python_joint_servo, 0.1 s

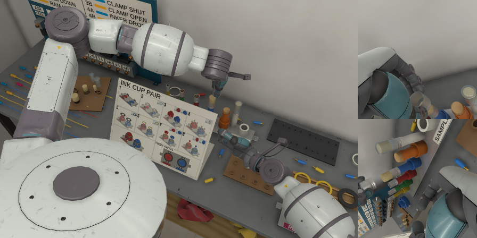R joints 90 58 -86 118 -56 16 -84, 631 3 190, -2 97 26, 45 24 -86, 11, tips 24 36 133, 26 80 136, 9 55 93. L joints 131 34 -107 105 64 -84 100, 775 90 233, 0 0 -100, -90 -44 0, 24, tips 22 -34 153, 33 -79 155, 9 -78 154. Torso joints 466. Base. Camera 40 -209 1059, 51 33 -80, 55 -84 1
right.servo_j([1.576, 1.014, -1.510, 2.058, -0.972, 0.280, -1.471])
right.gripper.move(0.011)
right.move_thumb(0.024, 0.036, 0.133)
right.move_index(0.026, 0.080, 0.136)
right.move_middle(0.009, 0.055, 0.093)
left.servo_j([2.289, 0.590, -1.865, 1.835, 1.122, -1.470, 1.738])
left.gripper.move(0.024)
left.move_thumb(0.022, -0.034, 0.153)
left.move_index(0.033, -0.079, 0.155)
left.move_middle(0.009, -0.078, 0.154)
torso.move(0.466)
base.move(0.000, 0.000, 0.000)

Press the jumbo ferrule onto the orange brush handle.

right.servo_j([1.580, 1.014, -1.513, 2.058, -0.975, 0.279, -1.467])
right.move_index(0.026, 0.080, 0.135)
left.servo_j([2.268, 0.533, -1.863, 1.805, 1.112, -1.452, 1.751])
left.gripper.move(0.009)
left.move_thumb(0.023, -0.043, 0.151)
left.move_index(0.033, -0.074, 0.153)
left.move_middle(0.009, -0.074, 0.152)
